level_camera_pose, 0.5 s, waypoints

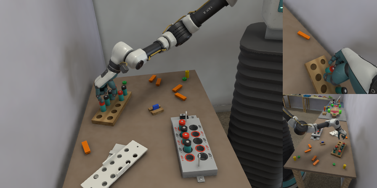R -210 561 838, 0 100 0, -96 0 -27, 20, tips 15 23 124, 15 72 126, 6 43 74, -10 40 66, -21 39 59. Base. Camera 667, -6 55 83, 99 10 0
R448640460500600500404500473020t500500500i500500500m500500500r500500500l500500500 B500500500

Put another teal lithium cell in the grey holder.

R439643467500600500402500478020
